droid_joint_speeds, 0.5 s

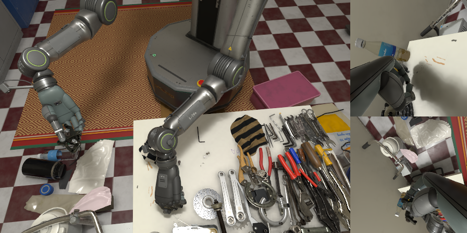R joints 45 -4 55 47 -68 121, 802 84 249, 36 93 1, -3 2 -100, 2, tips 17 44 148, 25 63 149, 4 63 148, -15 61 144, -33 62 130. L joints 25 8 64 -34 -64 25, 692 426 26, -15 48 -87, -94 -34 -3, 0, tips 22 -42 128, 22 -66 130, 8 -54 74, -12 -52 66, -26 -50 60. Torso joints 392. Camera 807 519 830, -40 -34 -85, -64 77 -1

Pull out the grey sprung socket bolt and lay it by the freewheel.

[0.00, 0.00, 0.00, 0.00, 0.00, 0.00, 1.00, 0.000, 0.000, 0.000, 0.000, 0.000, 0.000, 0.000, 0.000, 0.000, 0.000, 0.000, 0.000, 0.000, 0.000, 0.000, 0.02, -0.02, -0.10, -0.04, 0.07, 0.08, 1.00, 0.000, 0.000, 0.000, 0.000, 0.000, 0.000, 0.000, 0.000, 0.000, 0.000, 0.000, 0.000, 0.000, 0.000, 0.000, 0.000]
